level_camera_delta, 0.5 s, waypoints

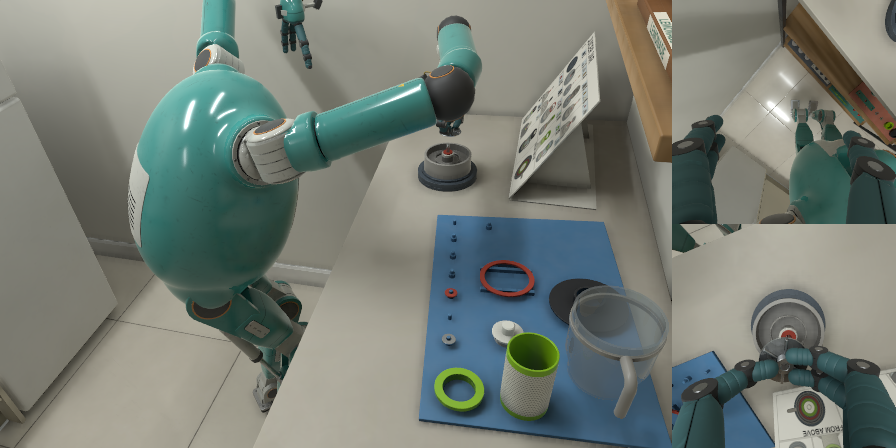R 219 630 1180, -1 100 -1, 52 1 85, 7, tips 0 -14 129, 12 10 131, -12 12 131. L -147 489 1407, 0 100 0, 40 0 -92, 126, tips 0 75 145, 12 -74 147, -12 -74 147. Base. Camera 767, -6 60 80, 100 9 0

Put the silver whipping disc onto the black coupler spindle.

R498522510501500500493t500506497i500495497m500495497 L500500500500500500500 B500500500
